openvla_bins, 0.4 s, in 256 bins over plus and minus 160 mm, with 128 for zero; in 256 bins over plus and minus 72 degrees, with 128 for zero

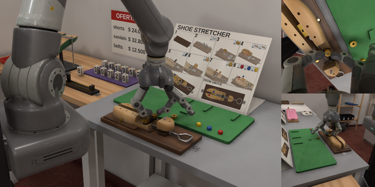R 46 70 1111, -1 92 39, 96 -10 27, 13, tips 0 -20 158, 30 120 161, 0 16 159, -30 119 161. Camera 547, 1 -92 -39

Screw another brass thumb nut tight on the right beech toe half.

128 128 127 128 188 154 0 128 126 129 128 129 127 128 130 129 128 126 130
